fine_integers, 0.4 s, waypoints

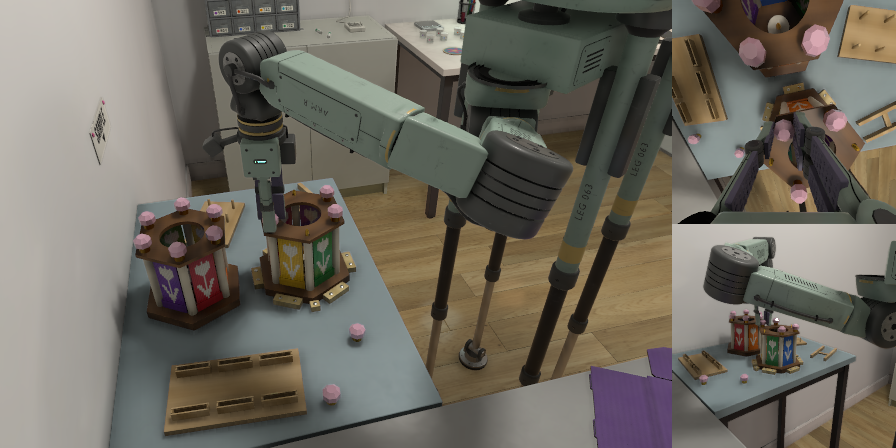R 610 -148 159, 0 0 -100, -64 -77 0, 24. Base. Camera 959 419 617, -53 -61 -59, -76 66 -1
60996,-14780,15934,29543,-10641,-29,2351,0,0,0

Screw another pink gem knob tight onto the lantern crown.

61074,-14981,15936,20797,-23535,89,0,-8,1,-1
